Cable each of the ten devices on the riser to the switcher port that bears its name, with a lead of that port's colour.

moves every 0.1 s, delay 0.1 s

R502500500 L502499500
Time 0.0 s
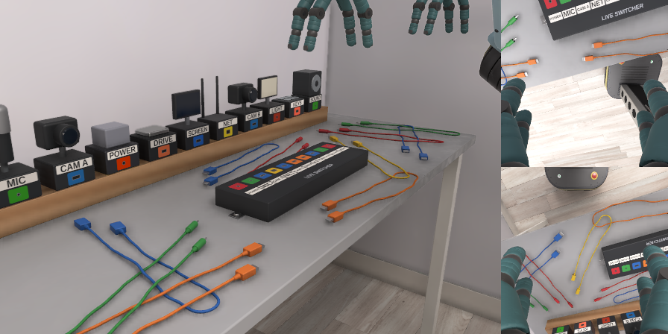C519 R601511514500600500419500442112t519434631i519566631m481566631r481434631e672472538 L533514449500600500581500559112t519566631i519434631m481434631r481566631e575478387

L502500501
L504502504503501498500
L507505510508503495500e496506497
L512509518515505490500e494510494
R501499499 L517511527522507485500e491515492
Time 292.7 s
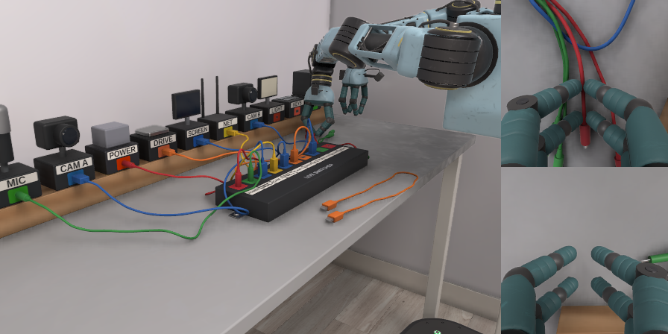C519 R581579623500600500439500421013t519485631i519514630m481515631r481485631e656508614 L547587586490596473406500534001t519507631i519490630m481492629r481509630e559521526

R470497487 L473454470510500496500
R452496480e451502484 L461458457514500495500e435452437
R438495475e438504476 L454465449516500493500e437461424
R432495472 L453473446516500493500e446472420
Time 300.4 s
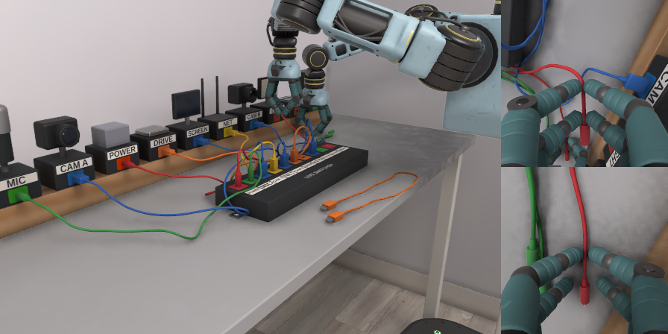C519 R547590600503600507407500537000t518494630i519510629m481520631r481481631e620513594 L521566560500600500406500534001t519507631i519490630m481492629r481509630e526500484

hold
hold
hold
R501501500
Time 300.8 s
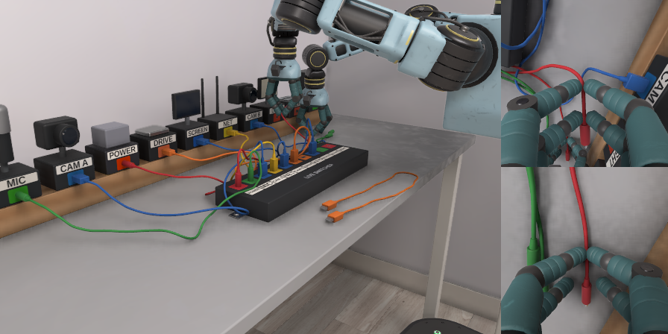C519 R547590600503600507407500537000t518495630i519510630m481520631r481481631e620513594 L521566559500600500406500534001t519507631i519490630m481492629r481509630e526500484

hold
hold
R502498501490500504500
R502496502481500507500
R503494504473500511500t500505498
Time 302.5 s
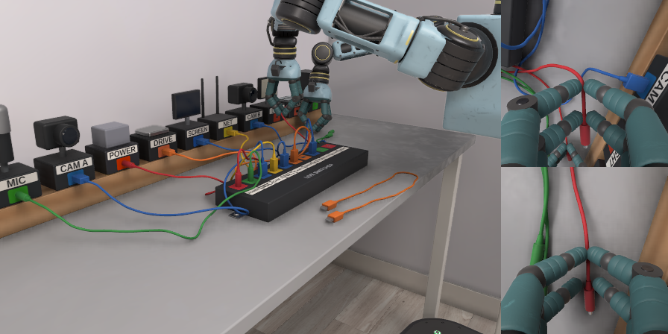C519 R548588601489596473407500537000t518496630i519510630m481514630r481492629e628520603 L521566560500600500406500534001t519507631i519490630m481492629r481509630e526500484

Rr500515493
Rr500517491
Rr500516492
Rm500488495r500514493
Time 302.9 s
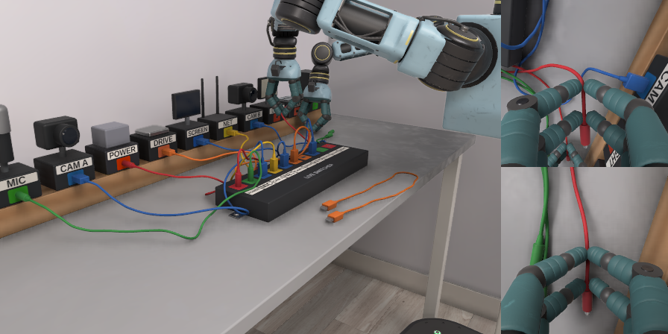C519 R548588600489596473407500537000t518496630i519510630m481512630r481494628e628520603 L521566560500600500406500534001t519507631i519490630m481492629r481509630e526500484

Rr500513493
hold
hold
hold
R502488499
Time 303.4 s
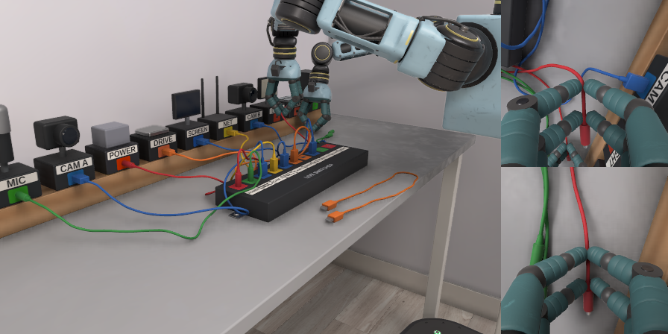C519 R548588601489596473407500537000t518496630i519510630m481513630r481495628e628520603 L521566560500600500406500534001t519507631i519490630m481492629r481509630e526500484

R502477499e499487499
R501468499
R501467499
R501475499
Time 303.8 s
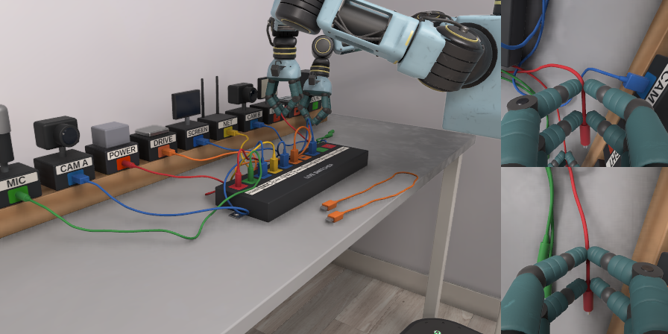C519 R548582600489596473407500537000t518496630i519510630m481513630r481495628e629517603 L521566560500600500406500534001t519507631i519490630m481492629r481509630e526500484

R501485499
hold
hold
hold
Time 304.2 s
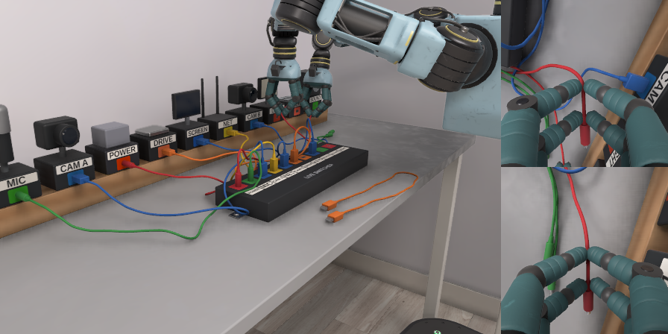C519 R548577600489596473407500537000t518496630i519510630m481513630r481495628e629514603 L521566560500600500406500534001t519507631i519490630m481492629r481509630e526500484

hold
R500495493501494500500 L510493493501503502500
R498491487503487501500 L519487485503507505500
R497486481507475503500 L530480477507515511500e499481468
R497484478509465504500 L537476471510522516500e501477459
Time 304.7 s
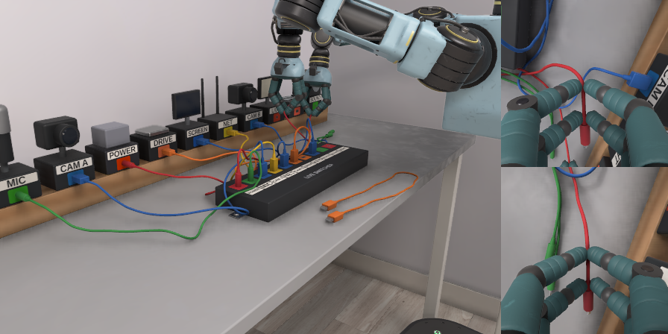C519 R547576598491596474404499529000t518496630i519510630m481513630r481495628e628513602 L524564558497600502408497538001t519507631i519490630m481492629r481509629e526499481

R496483477511457504500 L541473468511528521500
R496484476511454504500 L542473468510530524500
R496484478509459502500 L539475471508526521500
R497485480507468501500 L534479475505519516500
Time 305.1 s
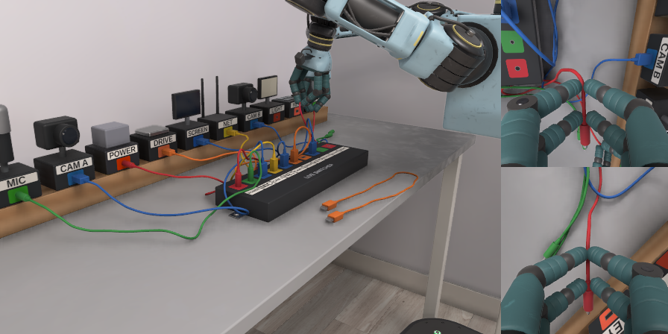C519 R546571592496598482401494485000t518496630i519510630m481513630r481495628e625510599 L536556548478596517425472560001t519507631i519490630m481492629r481509629e527491468

R498490486504480500500 L523485483503511510500
R499494492 L513492490
hold
R501499499
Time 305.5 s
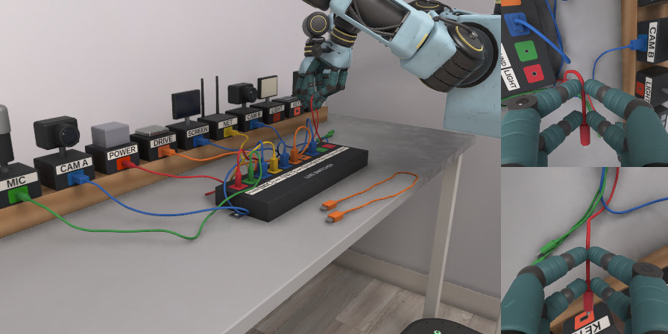C519 R545568587500599486407495463000t518496630i519510630m481513630r481495628e622509596 L542551543469592524437461568001t519507631i519490630m481492629r481509629e528488462

L501499500499500500500
R502499499500500501500
hold
hold
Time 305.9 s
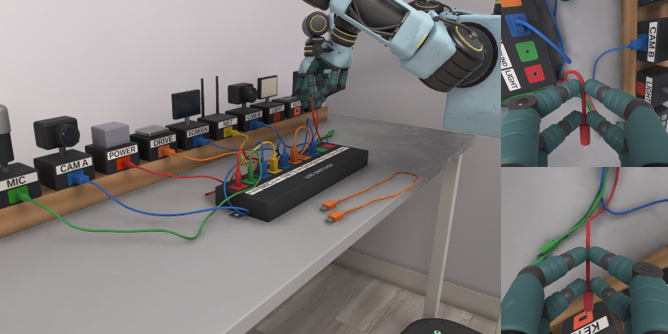C519 R545568587500599486408494462000t518496630i519510630m481513630r481495628e622509595 L542551543469592524437462568001t519507631i519490630m481492629r481509629e528488461

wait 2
R501500501 L501499500
R502500502 L502499501 B499500502
R503500503 L502499503500501500500 B499499504
R504499504500501500500e500498500 L502499504 B498499505
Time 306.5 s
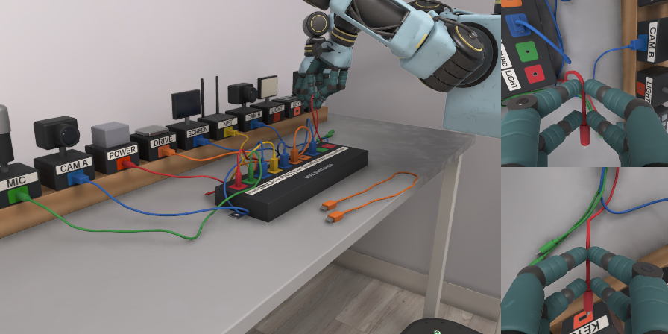C519 R545568587499599486408494462000t518496630i519510630m481513630r481495628e622509596 L542551543469592523437462568001t519507631i519490630m481492629r481509629e529488461

R504499505500502500500 L501499506500502500500 B498499506
R504499507 L501499507500502500500 B498499508
R505499508500502500500 L501499508500502500500e501497507 B498498509
R505500510500503500500 L501500510500503500500e502497509 B497498510
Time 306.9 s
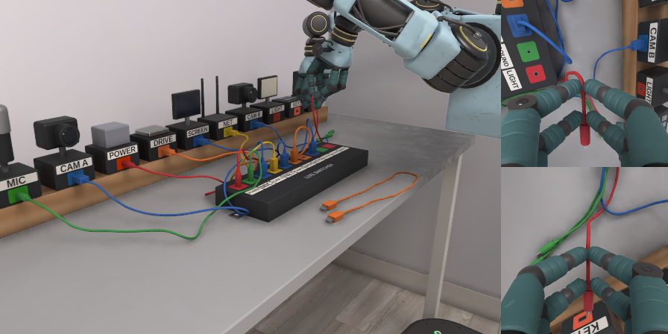C519 R545567587499599486408494462000t518496630i519510630m481513630r481495628e622508596 L542551543469592523437462568001t519507631i519490630m481492629r481509629e531488460

R506500512500503500500 L502500512500503500500 B496498512
R507499512500504500500 L502499513501504500500 B496498514
R508499513500504500500 L502499514501504500500 B495498514
R508499515500504500500 L501499515501504500500 B495498515
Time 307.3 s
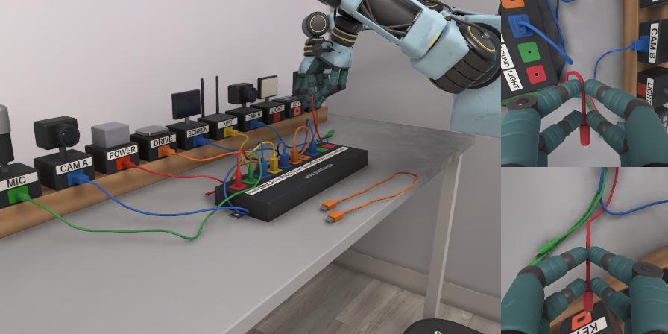C519 R544568587499599486408494462000t518496630i519510630m481513630r481495628e621508596 L543551543469592523437462568001t519507631i519490630m481492629r481509629e533487459

R508500516500504500500 L502500517500504500500 B495497517
R509499518500504500500 L502499518500504500500 B495497518
R509500519500505500500 L502499519500505500500 B494497519
R510499520500505500500 L502499520500505501500 B494497519
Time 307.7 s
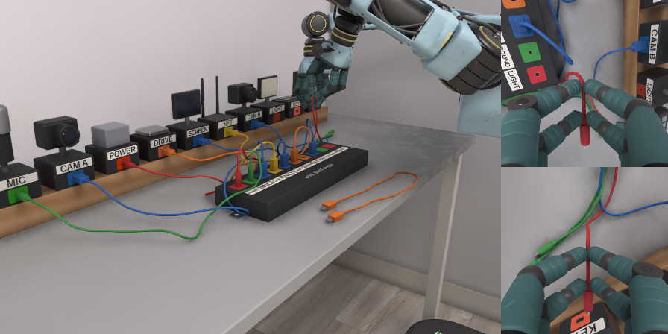C519 R544568586500599486408494461000t518496630i519510630m481513630r481495628e621508597 L543551543470592523436462567001t519507631i519490630m481492629r481509629e538488457

R510499519501505500500 L501499520501506501500 B494496521
R511499521501506500500e510498509 L501499521500506501500 B494496522
R511500522500506500500e510498509 L501500523500506500500 B493496522
R511499523500506500500e511497509 L502499523500506500500 B493496523
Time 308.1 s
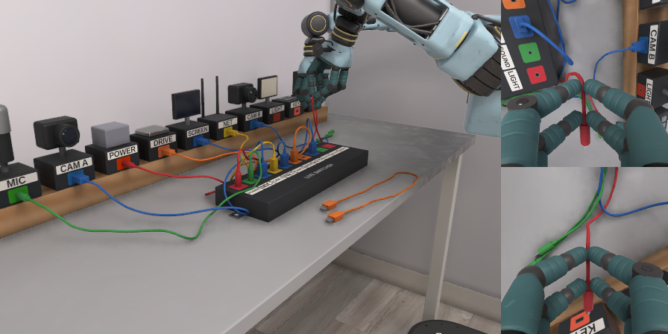C519 R544568586500599486408494461000t518496630i519510630m481513630r481495628e621508599 L542551542469592523437462567001t519507631i519490630m481492629r481509629e544488456

R512499523500506500500 L502499524501506500500 B493496524
R512499524500506500500 L502499524501506500500 B493496524
R512499525500507500500 L501500525501507500500 B492496524
R512500526500507500500 L502500526500507500500 B492496525
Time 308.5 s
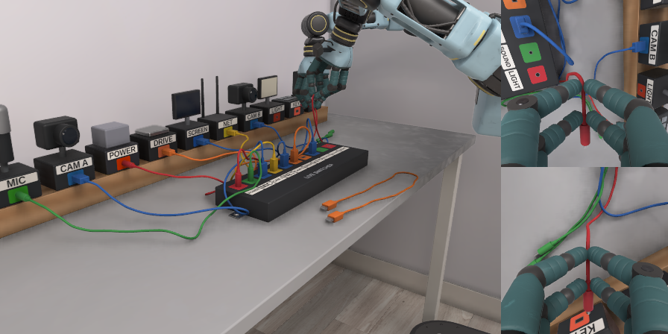C519 R544567586499599486408494461000t518496630i519510630m481513630r481495628e621507599 L542551542469592523436462567001t519507631i519490630m481492629r481509629e548488455

R512499526500507500500 L502499526500507500500e502502523 B492496526
R512499525500507500500 L502499526501507501500 B492496526
R512499525500507500500 L501499526501507501500 B492496526
R513499526501507500500 L502499526501507500500 B492496526
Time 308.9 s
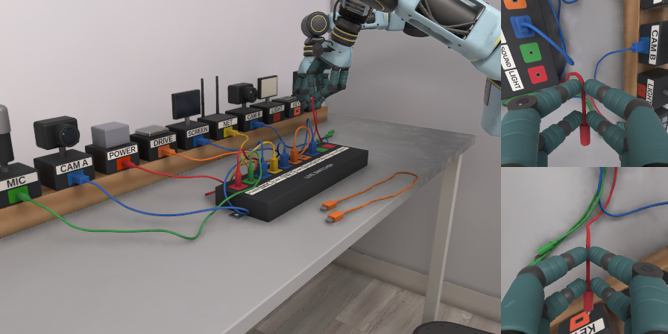C519 R544568586499599486408494461000t518496630i519510630m481513630r481495628e621507601 L542551542469592523436462567001t519507631i519490630m481492629r481509629e555489454

R513500526501507500500 L501499526500507500500 B492495526
R512500526501507500500e512498510 L501499526500507500500 B492495526
R512500526500507500500 L501500526500507500500 B493496525
R512499526500507500500 L502499526501507500500 B493496525
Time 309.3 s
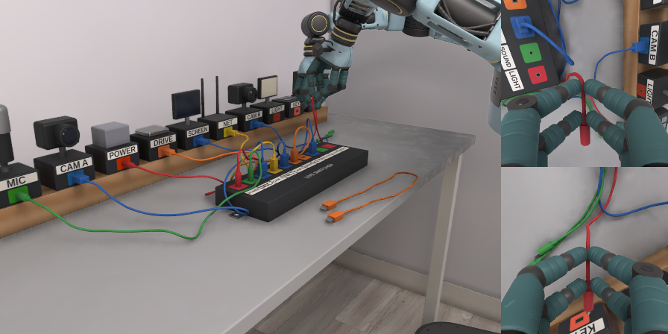C519 R544568586499599487408494461000t518496630i519510630m481513630r481495628e621507603 L543551542470593522436463567001t519507631i519490630m481492629r481509629e563491454

R512499524500506500500 L501499525501507500500 B492496525
R512499524500506500500 L501499525501506501500 B492496525
R513499524500506500500 L502499525501506501500e503504523 B493496524
R511499524500506499500 L502500524501506501500 B493496524
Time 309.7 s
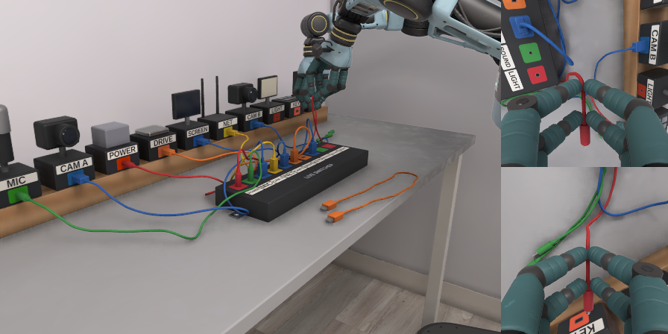C519 R544568586499599486408494461000t518496630i519510630m481513630r481495628e621507604 L542551542469592523436462567001t519507631i519490630m481492629r481509629e570493454

R510500524500506499500 L501500524500506500500 B493496523
R510499522500506500500 L501500522500506500500 B493496522
R511499521501506500500 L501499521500506500500 B493496521
R511499520501506500500 L502499521501506501500 B494496521
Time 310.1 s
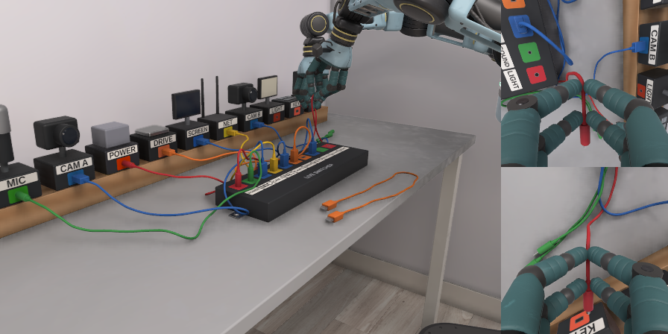C519 R544568586500599486408494461000t518496630i519510630m481513630r481495628e620508605 L542551542470593523436463567001t519507631i519490630m481492629r481509629e575494455

R510499519501506500500e509498507 L502499520501506501500 B494497520
R509499518500505500500 L501499519501505500500 B494497519
R508499517500505500500 L501499517501505500500 B494497518
R509499516500504500500 L502499516500504500500 B495497517
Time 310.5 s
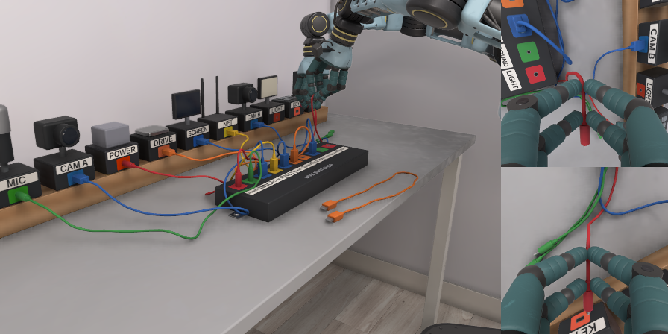C519 R544568587499599486408494461000t518496630i519510630m481513630r481495628e620507606 L542551543469592523437462567001t519507631i519490630m481492629r481509629e580496456

R508499516500504500500 L501499516500504500500 B496498515
R507499515500504500500 L501500515500504500500 B496498514
R506499513500504500500 L501499513501504500500 B496498513
R506499511 L501499511501504501500 B496498512
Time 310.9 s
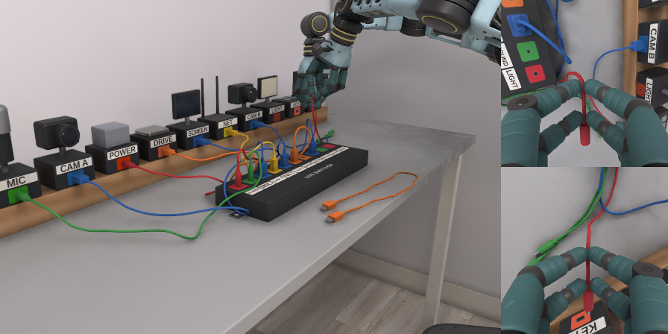C519 R544568587499599486408494461000t518496630i519510630m481513630r481495628e620508607 L542551543470593523436463567001t519507631i519490630m481492629r481509629e585498458

R506499510500503500500 L502499510 B497498510
R506499508 L501499508500502501500 B497498509
R505499508500503500500 L501500507500502500500 B498499508
R504499506 L501499506500502500500 B498499507
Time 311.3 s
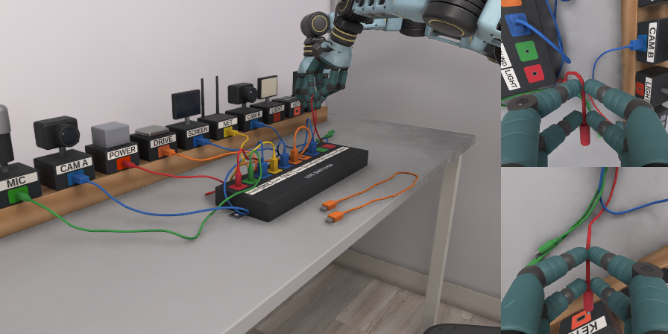C519 R544568587499599486408494462000t518496630i519510630m481513630r481495628e620508608 L542551543469592523437462567001t519507631i519490630m481492629r481509629e588500459

R503499504 L501499504 B498499505
R502499503 L501499503 B499499503
hold
hold
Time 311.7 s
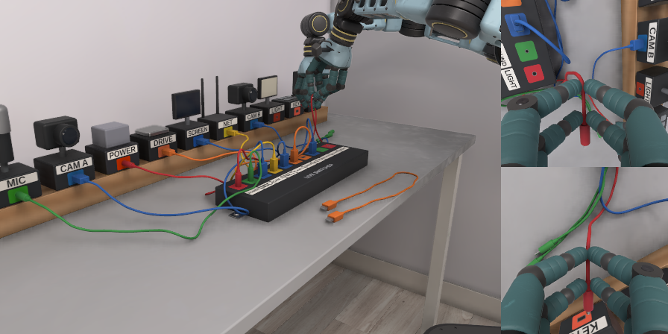C519 R544568588499599486408494462000t518496630i519510630m481513630r481495628e620508608 L542551544469592523437462568001t519507631i519490630m481492629r481509629e590501460

hold
R502499499
hold
hold
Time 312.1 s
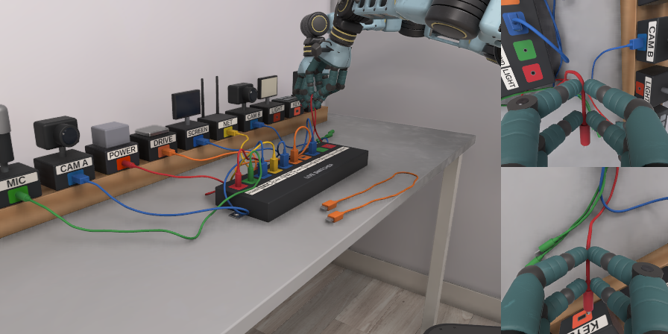C519 R544568588499599486408494462000t518496630i519510630m481513630r481495628e620508608 L542551544470592523437462568001t519507631i519490630m481492629r481509629e590501460

R501499499
hold
hold
R499500494500499500500 L505499493501505505500
R497501490501497500500 L510499488502511512500
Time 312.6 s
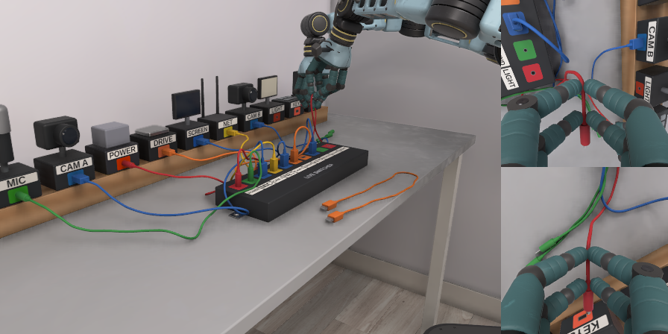C519 R544568588499599486408494462000t518496630i519510630m481513630r481495628e621508609 L542551544469592523437462568001t519507631i519490630m481492629r481509629e590501460

R495502486501494500500 L513500482503520523500
R494502484502490500500 L515502480503528533500
R493503483503486500500 L516505481501533542500
R493504483503483500500 L516509484499535547500
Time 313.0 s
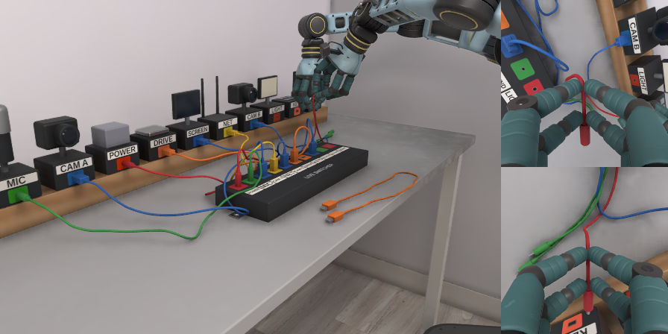C519 R542569583501599488412495453000t518496630i519510630m481513630r481495628e617509606 L545552539449578536471445578001t519507631i519490630m481492629r481509629e589495445

R492505482503480500500 L516512487495533551500
R491506482503478500500 L515515489493530553500
R490508483503478500500 L513516492491526555500
R490508485503480500500 L511516494490521557500
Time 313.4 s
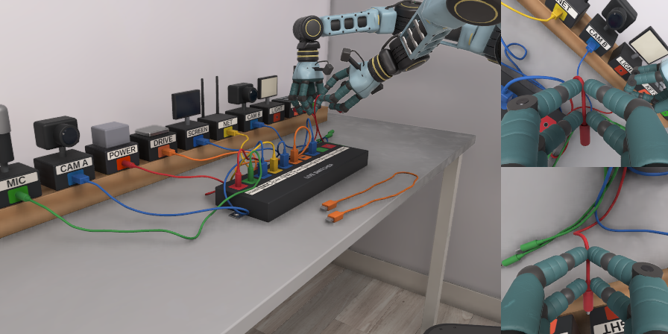C519 R539571578504600491424497435000t518496630i519510630m481513630r481495628e612510601 L548555535428546552529452583001t519507631i519490630m481492629r481509629e588495438

R491510489503483499500 L509518496489516558500
R492510494502487500500 L508518498489511557500e489539529
R494510498502491500500 L507518499491507548500e490544526
R496509500501494500500 L506517499494504536500e491545516
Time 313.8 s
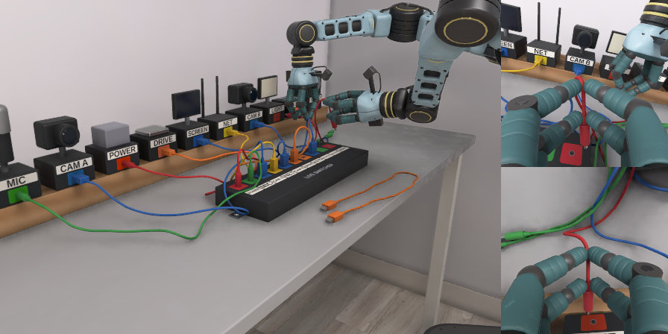C519 R536574576506600494436499423000t518496630i519510630m481513630r481495628e608512596 L550561534421508560559489580001t519507631i519490630m481492629r481509629e585505445

L504512499496501522500e494534508
L503507499498500512500e497520505
hold
R501500500 L501500499500500502500
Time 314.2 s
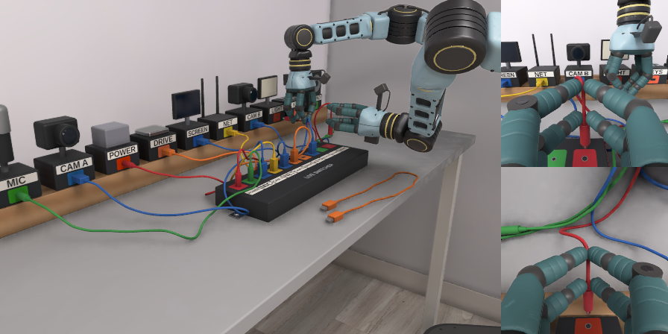C519 R536576576506600495438500422000t518496630i519510630m481513630r481495628e607512596 L551564534421495561561503579001t519507631i519490630m481492629r481509629e584513447

hold
hold
R498496501 L501503497501500500500
R495494503 L503507496501500501500e498513496
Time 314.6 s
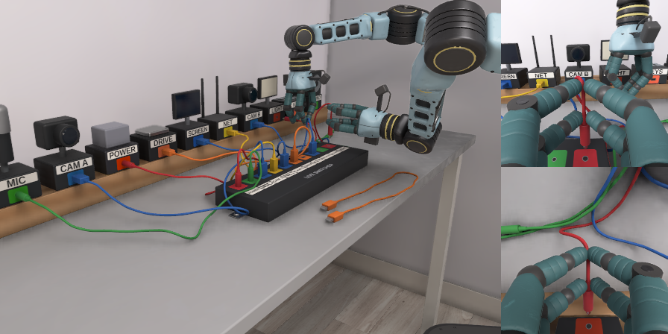C519 R535576577506600495438500422000t518496630i519510630m481513630r481495628e607512595 L551564534421494561561504579001t519507631i519490630m481492629r481509629e584513447

R493495505 L502510497e498519496
R492498506501499500500e493501489 L501512498501500501500e499521495
R492502506e493502488 L498511500
R492503506 L497510502
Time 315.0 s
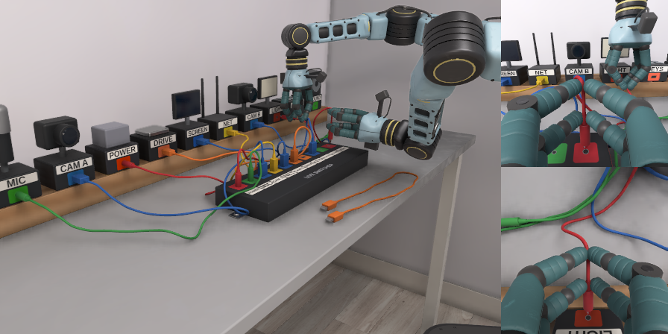C519 R533575578506600495438500421000t518496630i519510630m481513630r481495628e606513594 L551567533421493561561504579001t519507631i519490630m481492629r481509629e583517446

R494504505 L498509502e499513499
R495502504500500501500 L499508501e499513498
R495500503 L500507499e499513496
R495499503e496506493 L501507498e500514494
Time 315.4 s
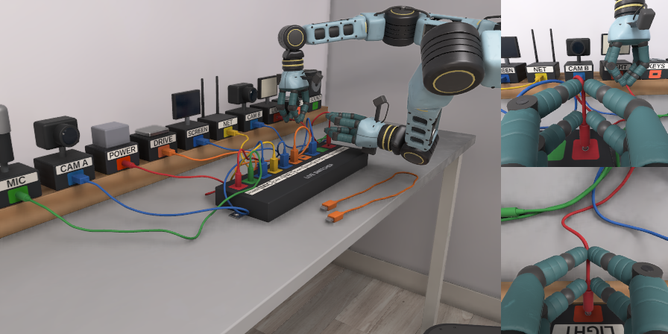C519 R531576580506600496439500421000t518496630i519510630m481513630r481495628e604514590 L550570534421492561561504579001t519507631i519490630m481492629r481509629e583522445

Re495503493
R497499503 L500505499
hold
hold
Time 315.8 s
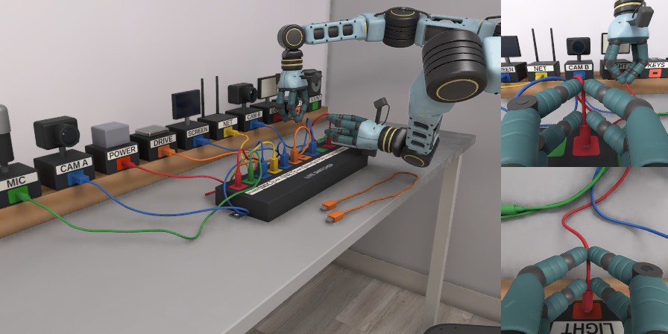C519 R530576580506600495439500421000t518496630i519510630m481513630r481495628e603514589 L550570534421491561561504579001t519507631i519490630m481492629r481509630e583524444

hold
R496500503 L500505500
R495500504 L500507500
R494500505 L500508500
R494501506 L499508501
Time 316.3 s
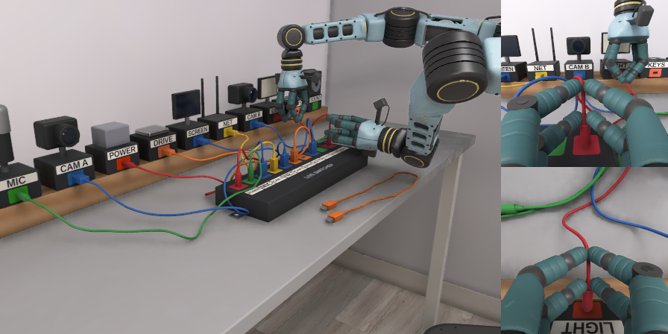C519 R530576580506600495439500421000t518496630i519510630m481513630r481495628e603514589 L550571534421492561561504579001t519507631i519490630m481492629r481509630e583525444

R495500505 L500507500
R496499504 L501507499
R495499504
hold
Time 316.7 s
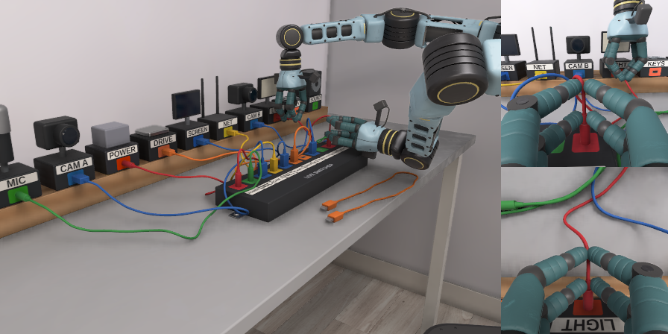C519 R529576581506600495439500421000t518496630i519510630m481513630r481495628e602515587 L550572534421491561561504579001t519507631i519490630m481492629r481509630e583526445

hold
hold
hold
R498500502t500482501i500510501m500507501r500484503 L500503500t500514500i500490501m500488502r500511502
R501500500t500479501i500512501m500508501r500481503 L500500499t500517499i500488501m500486502r500513502
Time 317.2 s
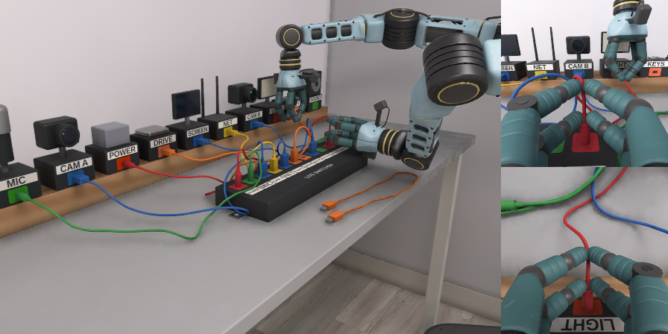C519 R529576581506600495439500421000t518496630i519510630m481513630r481495628e602515587 L550572534421491561561504579001t519507631i519490630m481491629r481509630e583526445

Rt500483501i500511502m500509501r500480503 L500498500t500517499i500487501m500485502r500514502
R504498498t500497500i500504501m500505501r500492501 L502494499t500505500i500495501m500493501r500507501
R505492498t500503500m500501500r500501500 L507495497t500498501i500501500m500499500r500501500
R503488498i500499500m500499500 L509498493i500502500m500503500r500498500
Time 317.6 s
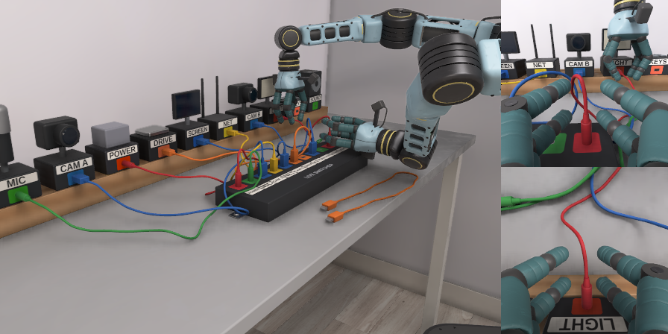C519 R529576582506600496439500421027t518477631i519520631m481521631r481477631e602514589 L550572534421492561561504579028t519523630i519479631m481478631r481522632e583525444

R501484499m500498500 L512501490
R500479499r500502500 L516501487t500499500r500498500
R501469499i500499500 L521498484
R504463499 L523492482501500499500
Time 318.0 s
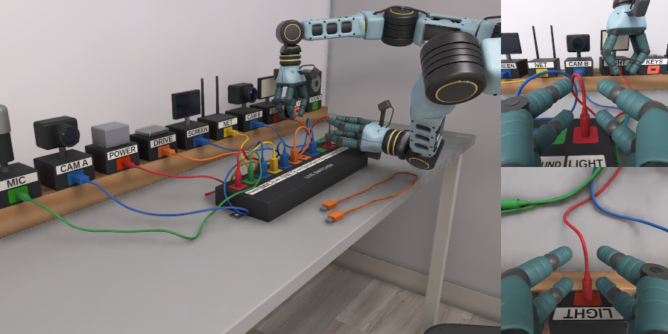C519 R529572581505600495439500421023t518481631i519520631m481520631r481480631e603513589 L553572532421492561561504579023t519520631i519480631m481481631r481520632e583525443

R509469501 L518482486502500496500
R516482505501500501500 L511472491504500490500
R523496511503500503500e523489530 L504463495508499477500
R529506516505500506500 L501457497512498464500
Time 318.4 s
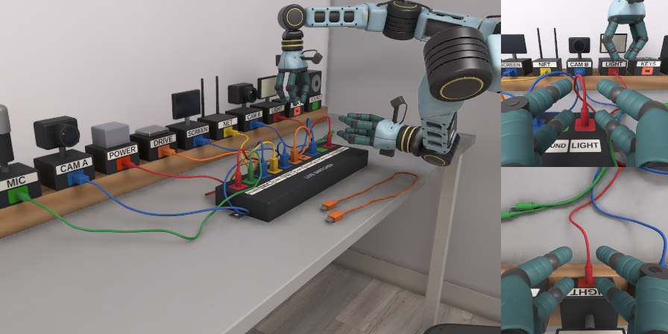C519 R531562582505600496439500421022t518481631i519519631m481519631r481481631e605509591 L559568527421495561561500579023t519520631i519480631m481481631r481519631e582522438

R534514519508500510500 L500454496515495454500
R535519520510500512500 L500454494517492448500
R534524520510499514500 L499455492518488445500
R531526519510499514500 L498456490518483444500
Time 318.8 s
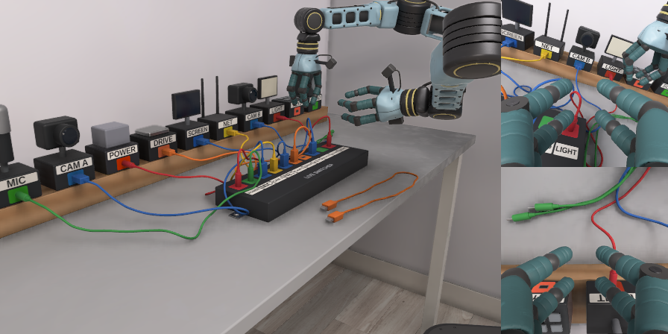C519 R541566589494600505438501421022t518481631i519519631m481519631r481481631e620506607 L558554526422525557545459579023t519520631i519481631m481481631r481519631e585510424

R526526516508499512500 L497456487517479446500
R521523514507499509500 L497457485514477450500
R517519511 L497460483510480460500
R513515508503500503500 L497466483507485471500
